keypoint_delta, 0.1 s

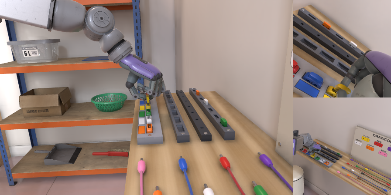R -6 179 585, -3 100 5, 100 3 -6, 0, tips 17 38 104, 19 56 104, 7 34 77, -8 29 70, -17 31 62. Base. Camera 212, -1 28 96, 100 5 0

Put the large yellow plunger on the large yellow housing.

R500504500499499500499499500t500503499i500498499m500500501r500500499l501500501 B500500500
